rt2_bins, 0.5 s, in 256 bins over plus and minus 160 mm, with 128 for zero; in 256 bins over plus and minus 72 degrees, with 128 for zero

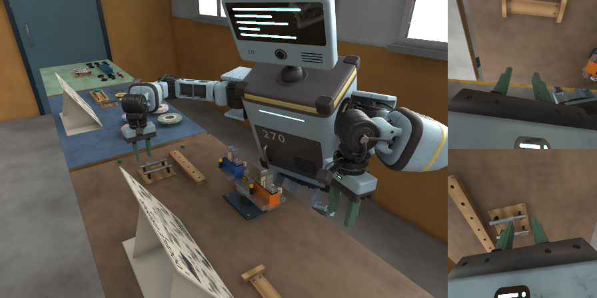R 419 -443 131, 0 0 -100, 94 -34 0, 35. L 433 319 229, 1 0 -100, -47 -88 -1, 43. Base. Camera 1026 478 701, -68 -57 -47, -63 77 -3

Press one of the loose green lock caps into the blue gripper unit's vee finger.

0 125 36 108 128 128 128 174 128 128 128 128 128 128 156 128 128 128
